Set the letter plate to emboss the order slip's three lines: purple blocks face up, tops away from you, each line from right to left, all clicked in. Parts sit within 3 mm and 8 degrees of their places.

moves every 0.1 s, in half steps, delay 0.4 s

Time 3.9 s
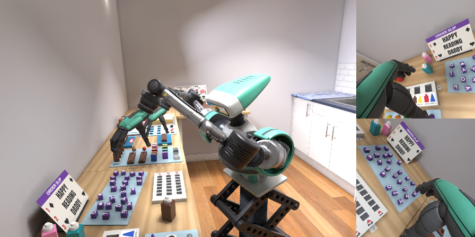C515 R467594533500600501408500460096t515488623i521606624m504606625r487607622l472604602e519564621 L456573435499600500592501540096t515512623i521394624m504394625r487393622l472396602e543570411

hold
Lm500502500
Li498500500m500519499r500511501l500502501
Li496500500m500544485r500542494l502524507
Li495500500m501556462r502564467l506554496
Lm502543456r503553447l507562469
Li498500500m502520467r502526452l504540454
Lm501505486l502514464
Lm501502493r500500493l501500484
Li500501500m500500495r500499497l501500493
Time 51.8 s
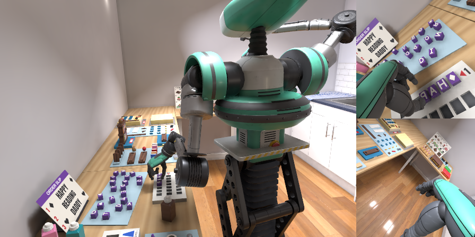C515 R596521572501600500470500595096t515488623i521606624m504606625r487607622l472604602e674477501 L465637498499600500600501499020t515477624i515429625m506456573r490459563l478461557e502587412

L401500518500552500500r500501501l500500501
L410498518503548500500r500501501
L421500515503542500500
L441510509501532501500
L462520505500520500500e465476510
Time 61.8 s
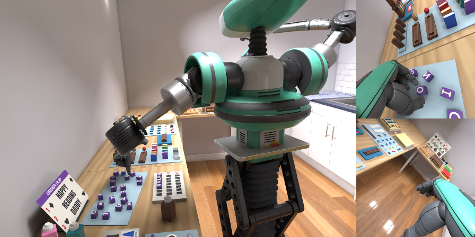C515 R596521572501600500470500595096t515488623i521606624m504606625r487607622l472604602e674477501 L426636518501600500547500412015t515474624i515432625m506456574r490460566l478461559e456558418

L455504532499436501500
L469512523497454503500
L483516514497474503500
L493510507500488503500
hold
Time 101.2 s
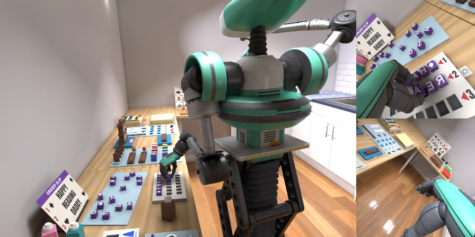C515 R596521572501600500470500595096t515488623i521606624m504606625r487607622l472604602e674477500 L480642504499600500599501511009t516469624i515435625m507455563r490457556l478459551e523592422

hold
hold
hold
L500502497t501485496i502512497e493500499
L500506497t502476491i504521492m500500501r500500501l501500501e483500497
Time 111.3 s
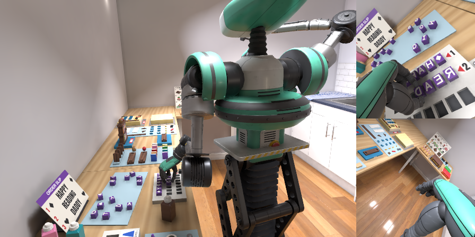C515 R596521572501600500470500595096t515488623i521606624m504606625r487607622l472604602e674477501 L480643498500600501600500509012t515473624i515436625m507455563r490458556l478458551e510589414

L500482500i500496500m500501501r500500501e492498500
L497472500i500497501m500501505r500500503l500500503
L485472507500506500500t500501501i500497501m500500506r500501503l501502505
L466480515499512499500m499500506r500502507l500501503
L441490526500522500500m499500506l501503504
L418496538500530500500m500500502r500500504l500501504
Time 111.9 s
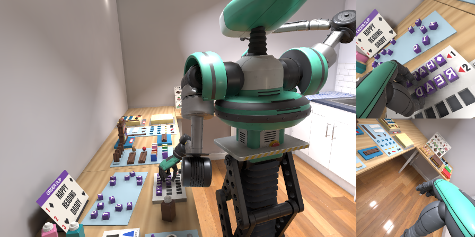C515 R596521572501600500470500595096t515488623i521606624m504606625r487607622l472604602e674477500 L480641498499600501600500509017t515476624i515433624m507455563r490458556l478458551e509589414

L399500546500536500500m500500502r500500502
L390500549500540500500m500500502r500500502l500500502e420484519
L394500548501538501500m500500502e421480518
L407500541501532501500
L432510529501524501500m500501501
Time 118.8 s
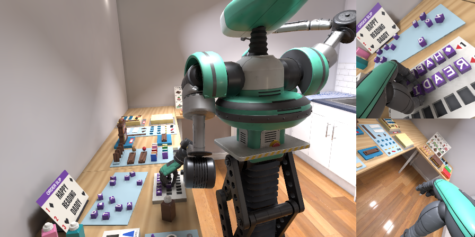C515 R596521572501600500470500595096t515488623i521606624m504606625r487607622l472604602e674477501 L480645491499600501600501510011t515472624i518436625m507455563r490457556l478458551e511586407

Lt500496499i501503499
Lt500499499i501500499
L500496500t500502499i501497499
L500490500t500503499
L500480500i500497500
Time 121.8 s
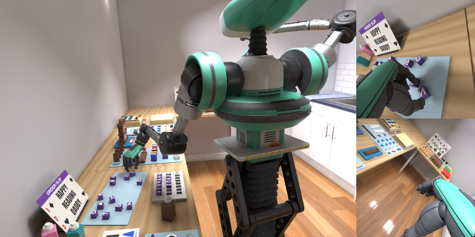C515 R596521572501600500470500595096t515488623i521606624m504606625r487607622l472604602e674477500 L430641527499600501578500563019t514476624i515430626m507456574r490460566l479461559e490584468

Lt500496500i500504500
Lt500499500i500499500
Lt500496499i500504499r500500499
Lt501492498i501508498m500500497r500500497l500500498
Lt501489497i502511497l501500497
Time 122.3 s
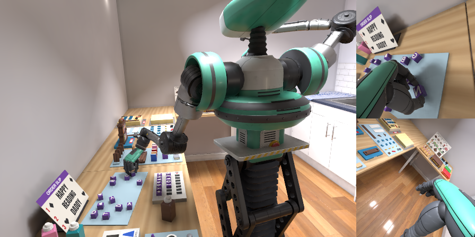C515 R596521572501600500470500595096t515488623i521606624m504606625r487607622l472604602e674477500 L429645528499600501578500563012t515473624i515435625m507456574r490460566l479461559e490584469

L501496499m500500497r500500497
L501480499t500489497i501511497m500500497r500500497l501499497
L501462499m500500497r500500497
L510456490499504501500m500500497r500500497l500500498
L525460477499510501500t501490497m500500497r500500497l500500498
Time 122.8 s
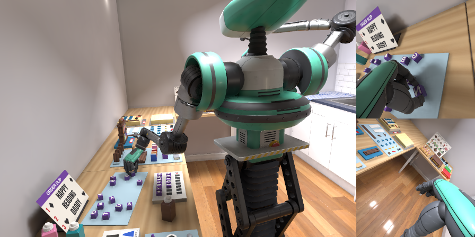C515 R596521572501600500470500595096t515488623i521606624m504606625r487607622l472604602e674477500 L429645528499600501578500563010t515471624i516437625m507456571r490460563l479461557e490584468

L549472458500516500500
L567482443500522500500m500500497r500499497l500499498e529532405
L584494431500528500500
L592498423499532499500m500500497l500499498
L597502418499534499500
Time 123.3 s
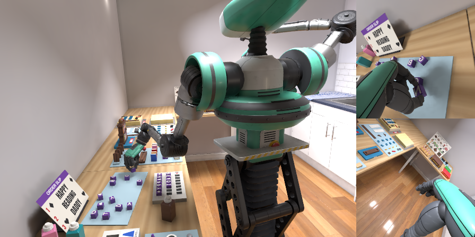C515 R596521572501600500470500595096t515488623i521606624m504606625r487607622l472604602e674477500 L432637525498600500580501561010t515471624i515437625m507456567r490460560l479460554e492586464

L597500418499534499500m500499498r500499499l500499499e537494371
L598500420499532499500e531480374
L595502420499532499500e528468379
L585508427499530499500r499498499e523462391
L574514438500526497500e515460411
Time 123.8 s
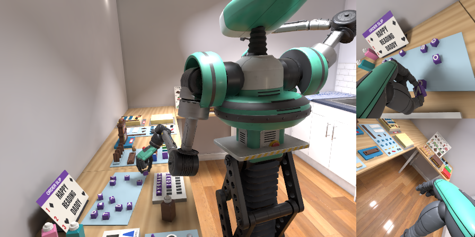C515 R596521572501600500470500595096t515488623i521606624m504606625r487607622l472604602e674477501 L455634505498600501593501536010t515471624i515437625m507456563r490459557l478459551e503592428

L555522456500518497500
L536524471500512500500
L517518486500506500500
L506508494
hold
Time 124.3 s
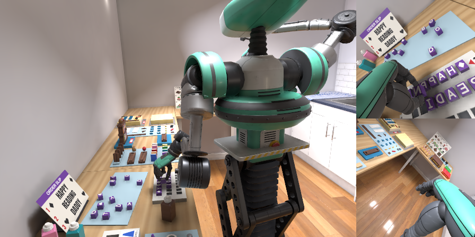C515 R596521572501600500470500595096t515488623i521606624m504606625r487607622l472604602e674477501 L476636488499600501599501512010t515471624i515437625m507455563r490457556l478458551e507585405

hold
L500506500
L500514503
L500516503
L499514501
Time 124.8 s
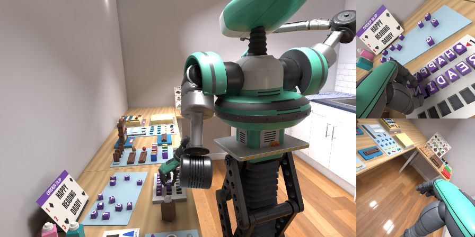C515 R596521572501600500470500595096t515488623i521606624m504606625r487607622l472604602e674477500 L481639484499600501600501506010t515471624i515437625m507455563r490457556l478458551e508581400

L500510500
L500510500
hold
hold
hold
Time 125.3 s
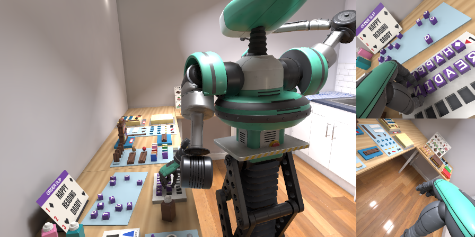C515 R596521572501600500470500595096t515488623i521606624m504606625r487607622l472604602e674477500 L481643484499600501600501506010t515471624i515437625m507455563r490457556l478458551e509582400

L500502500t502482495i503518494m499500501r500500501
L500506500t503472490i505527488
L500512500t504471489i506528487
L500518500t504471489i505528487
L501522499i505527488r500500499
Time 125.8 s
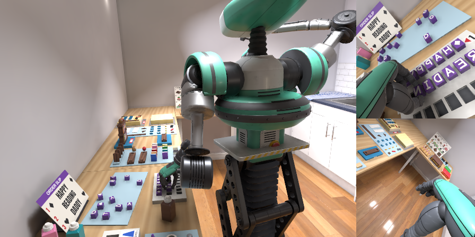C515 R596521572501600500470500595096t515488623i521606624m504606625r487607622l472604602e674477500 L481644484499600501600501506010t515471624i515437625m507455563r490457556l478458551e509582401

L501524499t504471489m500500499
L500524500
L500522500t503478492i504521492
L499512499t501492498i501508498m500500501
L499502499t500501500i500501500m500500501
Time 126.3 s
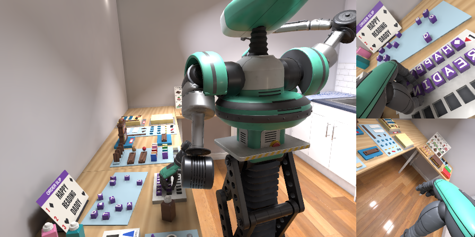C515 R596521572501600500470500595096t515488623i521606624m504606625r487607622l472604602e674477501 L481645484499600502600501507009t514470624i516438625m506455563r490457556l478458551e509582401

L499494501t499500500i499501500
L500490500e492498500
hold
L500494500
Lt501496499
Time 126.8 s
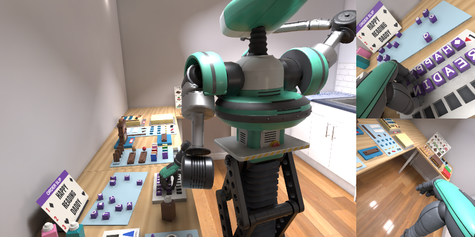C515 R596521572501600500470500595096t515488623i521606624m504606625r487607622l472604602e674477500 L481644484499600501600501507011t515472624i516436625m506455563r490457556l478458551e509582401

Li500503499
Lt501499499i500500499
L500496500t500502500i499497499
L500492500t500503500i500496499
L500480500t500503500
L497472500t500503500i500498500m500501504r500501504l500501503
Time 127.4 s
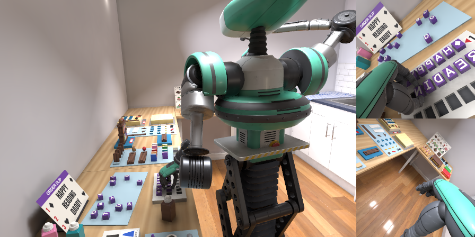C515 R596521572501600500470500595096t515488623i521606624m504606625r487607622l472604602e674477500 L481643484499600501600501506012t514472624i516436625m506455563r490457556l478458551e508582400

L485472507500504500500i500498501m500502507
L468480513499508499500m500502508r500502507l501502506
L441488526500514500500t501501501m500500506
L418496538500520500500m500499504r500500503l500500503
L400500545500526500500m500500502r500500502l500500502e431498525
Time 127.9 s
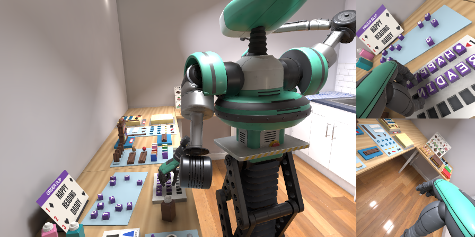C515 R596521572501600500470500595096t515488623i521606624m504606625r487607622l472604602e674477500 L480639484499600501600501506017t514476624i516432624m506456565r490458558l478459552e508582400

L390500549500528500500i499500500m500500502r500500502l500500502e423492528
L383498551501530501500l501501502e423488531
L382498552501530501500e427486535
L383500551500530500500r500501501e428484539
L385500552500528500500e431480542
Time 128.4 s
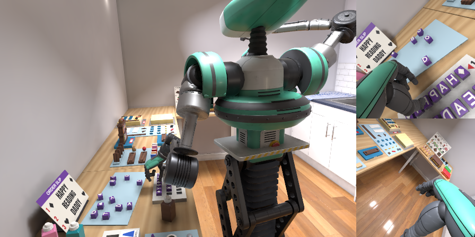C515 R596521572501600500470500595096t515488623i521606624m504606625r487607622l472604602e674477500 L461637493500600500599500489019t515477625i516430625m506457573r490459564l478460558e498582404

L385500552501528501500e433476546
L386500551501528501500
L396500546501526501500
L410502541501524501500
L435510529501518501500
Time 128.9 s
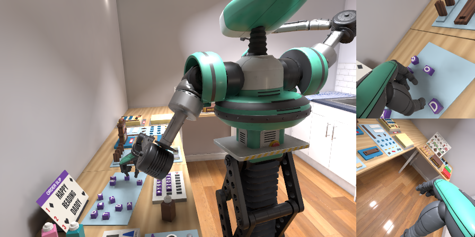C515 R596521572501600500470500595096t515488623i521606624m504606625r487607622l472604602e674477500 L431637507500600500593500464019t515477625i515430625m506457574r490460566l479461559e478578414

L458518517501512501500
L480516509
hold
hold
hold
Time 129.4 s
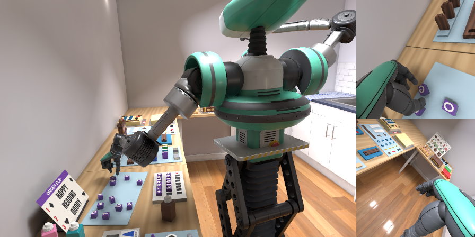C515 R595521572501600500470500595096t515488623i521606624m504606625r487607622l472604602e674477500 L408638518499600500584501446019t515477625i515430625m506457574r490460566l479461559e465573427

hold
hold
L500512500
L501524501500502497500
L501528501
L500522500500500500500t500496500i500502500
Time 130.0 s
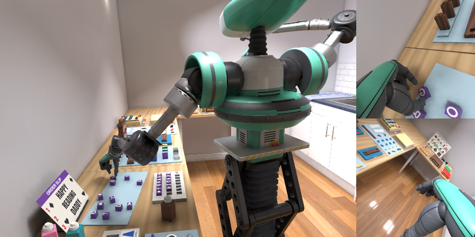C515 R596521572501600500470500595096t515488623i521606624m504606625r487607622l472604602e674477500 L406639518499600501583501444019t515477625i515430625m506457574r490460566l479461559e465573430

L500514497t500494500i500508500
Li501510500
L500500500t500495500i500505500
Lt500499500i500501500
Lt500494498i500504498m500500499r500500499
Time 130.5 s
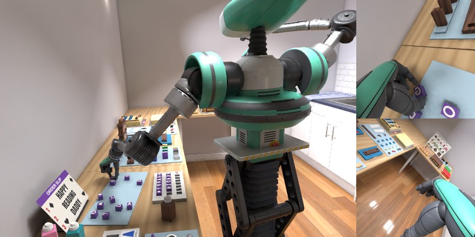C515 R596521572501600500470500595096t515488623i521606624m504606625r487607622l472604602e674477500 L406644518500600500583500444018t515476625i515430625m506457574r490460566l479461559e466574432

Lt501490497i501509497m500500497r500500497l500500498
Lt501488497i502511497l501500497
L500496500t501489497m500500497r500500497
L500480500t501489497m500500497r500500497l501499497
L501462499m500500497r500500497
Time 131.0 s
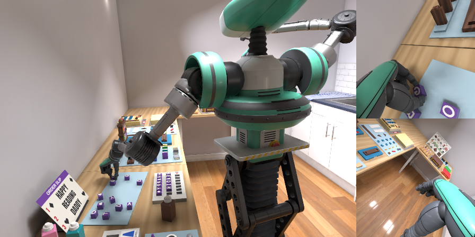C515 R596521572501600500470500595096t515488623i521606624m504606625r487607622l472604602e674477500 L406645518500600500583500444010t515471625i515436625m506457574r490460566l479461559e466574432

L514454491500496500500i501511497m500500497r500500497l500500498
L532458481500492500500m500500497r500500497l500500498
L559472468500486500500
L582484457500480500500m500500497r500499497l500499498
L603494447499474499500
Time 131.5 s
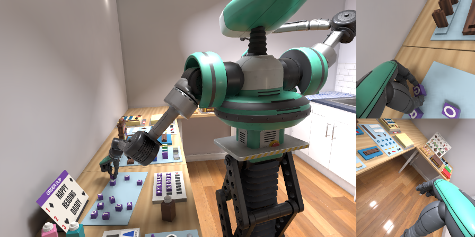C515 R596521572501600500470500595096t515488623i521606624m504606625r487607622l472604602e674477500 L406641518500600500583501444009t515470624i516436625m506456569r490460561l479460555e465573430

L612498439499472499500m500500497l500499498e557518439
L618500436500470500500e564516440
L620500435500470500500m500499498r500499499l500499499e570516445
L620500438499470499500e574514453
L620500438499470499500e576510457
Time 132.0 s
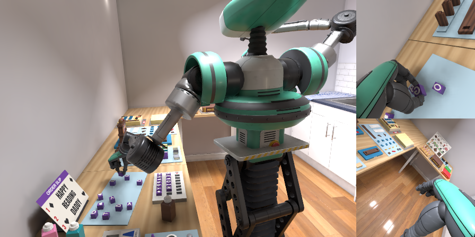C515 R595521572501600500470500595096t515488623i521606624m504606625r487607622l472604602e674477501 L423634509499600501590501456009t515470624i515436625m507456565r490459557l479460552e472575417

L620500438499470499500r499498499e579504460
L617504438499470499500e579500462
L608510444499474499500e573498468
L593516451499478499500e563496475
L569524464499482499500e548496485
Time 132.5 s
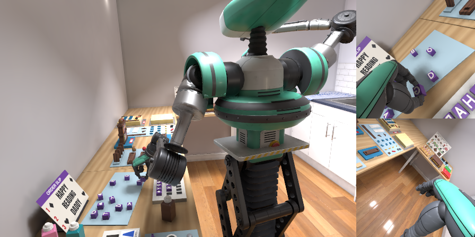C515 R596521572501600500470500595096t515488623i521606624m504606625r487607622l472604602e674477501 L457634491499600501599501485010t515470624i515436625m507455563r490458556l478459551e494578400

L545524477499488499500
L523518488
L508508497
hold
hold
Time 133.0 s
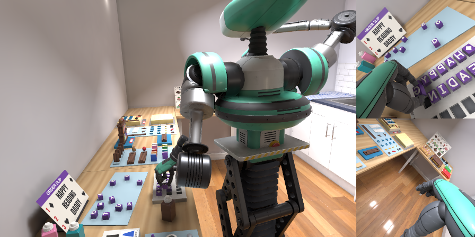C515 R596521572501600500470500595096t515488623i521606624m504606625r487607622l472604602e674477500 L480638478499600501600501505010t515470624i515436625m507455563r490457556l478459551e509577394

L500508500500498500500
L499516501500496500500
L499518501500496500500
L500514500
L500512500
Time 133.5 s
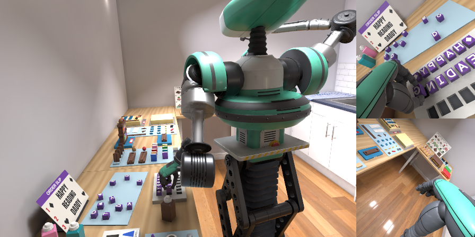C515 R596521572501600500470500595096t515488623i521606624m504606625r487607622l472604602e674477501 L482639478500600501600500506010t515470624i515436625m507455563r490457556l478459551e509577394

L500510500
hold
hold
hold
L500502500t501483495i503518494m500500501r500500501
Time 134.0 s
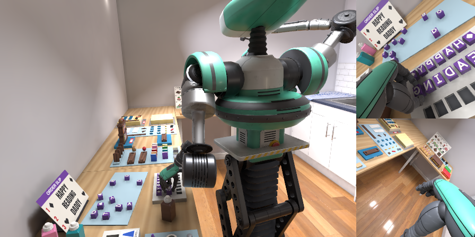C515 R596521572501600500470500595096t515488623i521606624m504606625r487607622l472604602e674477501 L481643478499600501600500509010t515470624i515436625m507455563r490457556l478459551e511578395

L500506500t503475491i505526490
L500510500t503474490i505526489
L500516500i504526489
L500522500m500500499r500500499
L501524499t503474490
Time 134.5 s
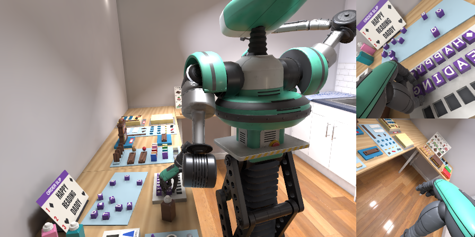C515 R596521572501600500470500595096t515488623i521606624m504606625r487607622l472604602e674477501 L482644478499600501600501509010t515470624i515436625m507455563r490457556l478459551e511578395

L501526499
L500524500t502480494i503519493
L500514500t501493498i501507498
L501504499t500501500i500499500
L500496500
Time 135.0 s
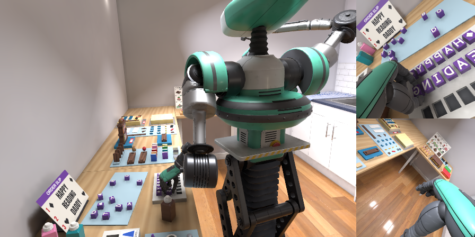C515 R596521572501600500470500595096t515488623i521606624m504606625r487607622l472604602e674477501 L481645478498600502600502509009t515470624i515438625m507455563r490457556l478459551e511578396

L500490500t500499500e493498499
hold
Lt501496500i500502500m500501511r500503510l501502508
L501498499t501492499i501506499m500501509r500502507l501502506
Li501507498m500500504r500501503l501501503
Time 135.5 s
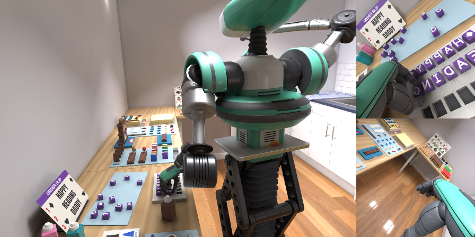C515 R595521572501600500470500595096t515488623i521606624m504606625r487607622l472604602e674477501 L481645478499600501600501508012t514472624i515436625m507455563r490457556l478459551e511578395

Lt501494499m500500497l500499498
Lt500496499i500505499m500500497
L500496500t500498500i500502500m500501500r500500499l501500500
L500494500t500499500i500499500m500500502r500500502l500500502
L500486500t500501500
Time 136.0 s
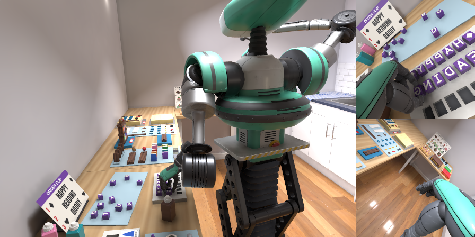C515 R596521572501600500470500595096t515488623i521606624m504606625r487607622l472604602e674477500 L482644478499600501600501508010t515471624i515436625m507456571r490459563l479461557e510578395

L500474500t500501500i500498500m500500502l500501501
L490470499500504494500t500503500i500497500
L473474499501510484500t500505500i500495500m500500502r500500502l500500501
L448484499500522472500m500500502l500500502
L419494499498534459500m499500502r500500502e422472488
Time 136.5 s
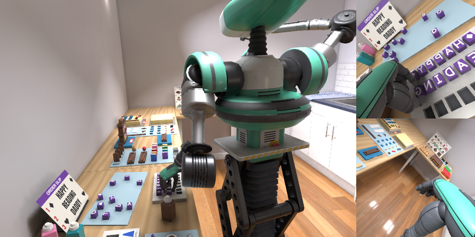C515 R596521572501600500470500595096t515488623i521606624m504606625r487607622l472604602e674477501 L481642478499600501600501508011t515471625i515435625m507457569r490459562l478460556e510578395

L395500501497544452500m499500502r500500502e397468500
L381500504492552453500m500500502l501500501
L376498507493556462500
L377498506494556475500
L381498504498556490500l500500501
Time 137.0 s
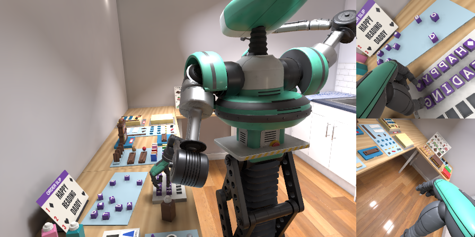C515 R596521572501600500470500595096t515488623i521606624m504606625r487607622l472604602e674477501 L472637477518598498598482494018t514476625i515430625m507457572r490459564l478461558e501574392

L384498501503556503500
L385498500513556515500
L387498498524558524500
L394500494533554529500
L405500491539548529500
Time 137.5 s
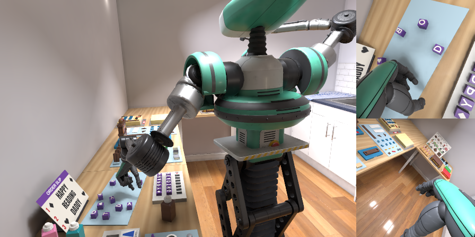C515 R595521572501600500470500595096t515488623i521606624m504606625r487607622l472604602e674477500 L441637478539589476575455453019t514477625i515429625m507457574r490459566l479461559e474565400

L425508491538538524500
L449520492533528518500
L472522495521516512500
L489514497
hold
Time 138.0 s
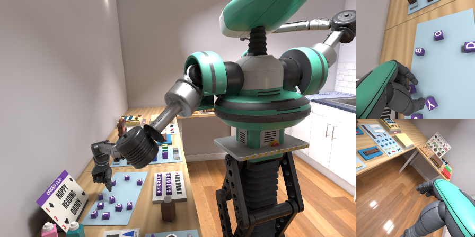C515 R596521572501600500470500595096t515488623i521606624m504606625r487607622l472604602e674477501 L411636478510598485549482415019t514477625i515429625m507457574r490459566l479461560e468561402

hold
L503500500
hold
hold
L501510501500498500500
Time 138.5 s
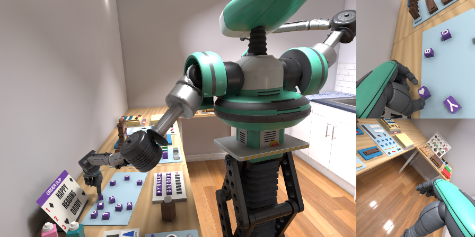C515 R596521572501600500470500595096t515488623i521606624m504606625r487607622l472604602e674477500 L403640478500600500538500407019t514477625i515429625m507457574r490459566l479461560e470565403

L501520501501494501500
L501524501
L501522499500498500500t501496500i500502500
L500512500t501494500i500507500
Li500510500
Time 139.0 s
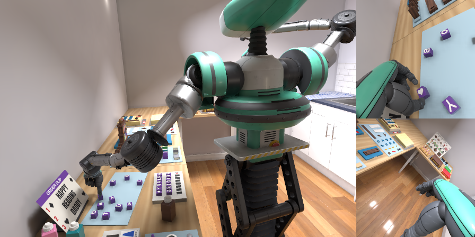C515 R596521572501600500470500595096t515488623i521606624m504606625r487607622l472604602e674477500 L403642478499600500539501408019t514477625i515429625m507457574r490459566l479461560e471566403

L500500500t500495500i500504500
Lt500499500
Lt500495499i500503499l500500499
Lt501491497i501509497m500500497r500500497l500500497
Lt501488497i502512497l501500497
